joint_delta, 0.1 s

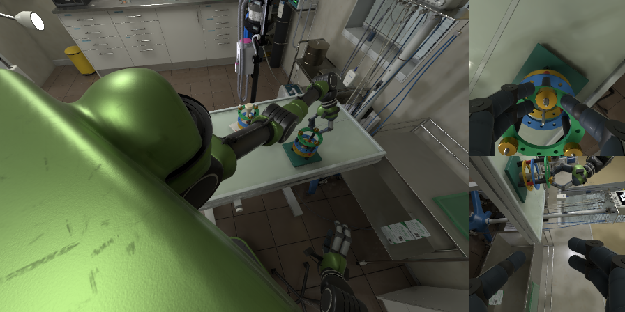R joints -25 -36 144 0 -68 1, 408 -72 197, 90 40 -17, 16 7 99, 49, tips 0 -34 145, 12 33 146, -12 33 146. L joints 9 61 32 40 -93 91, 773 260 168, 0 1 -100, 13 -99 -1, 30, tips 0 25 145, 12 -22 147, -12 -22 146. Torso joints 655. Base. Head 52 57. Camera 77 56 812, 34 43 -84, 79 -62 0

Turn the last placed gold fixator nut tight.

Rt500500500i500500500m500500500 L500501498500501499502t500500500i500499500m500498501 B500500500
